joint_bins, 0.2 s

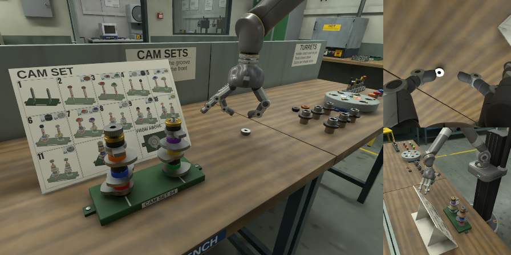R joints 32 32 29 105 -34 55 -39, 585 -80 91, 0 1 -100, 86 51 1, 45, tips 0 -35 158, 30 125 157, 0 33 160, -30 125 157. Torso joints 769. Camera 206 516 362, 65 -63 -43, -68 -73 3

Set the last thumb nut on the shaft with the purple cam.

133 140 120 126 127 115 130 76 128 128 128 128 128 128 128 128 128 128 128 128 128
